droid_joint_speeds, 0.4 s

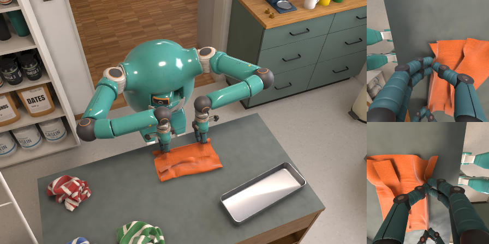R joints 110 58 -65 119 98 -95 -94, 415 -91 904, -2 0 -100, -100 -1 2, 0, tips 0 -3 146, 12 8 148, -12 8 146. L joints 121 59 -79 120 -77 86 87, 409 82 904, -2 0 -100, 100 0 -2, 0, tips 0 17 143, 12 2 144, -12 3 145. Torso joints 382. Base. Camera 1274 -280 2101, -62 20 -76, 32 95 -1

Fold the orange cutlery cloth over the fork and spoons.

[0.11, -0.04, 0.07, -0.36, 0.17, -0.16, -0.26, 1.00, 0.000, 0.000, 0.000, 0.000, 0.000, 0.000, 0.000, 0.000, 0.000, 0.08, -0.05, 0.07, -0.39, 0.20, 0.20, -0.29, 1.00, 0.000, 0.000, 0.000, 0.000, 0.000, 0.000, 0.000, 0.000, 0.000, 0.000, 0.000, 0.000, 0.000]
